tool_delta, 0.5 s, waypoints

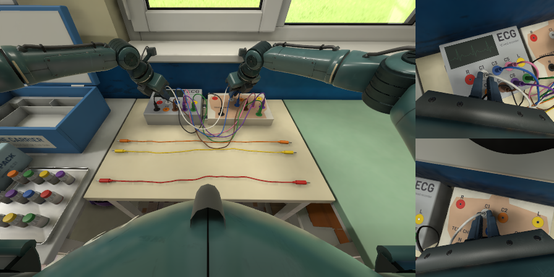R 108 355 565, -20 87 44, 91 0 41, 11. L -167 336 515, 25 87 42, 86 0 -51, 11. Base. Head 0 49. Camera 430, 0 75 66, 100 0 0

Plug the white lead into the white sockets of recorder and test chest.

R495500509500500500489 L495500509500499500490 B500500500 E500500
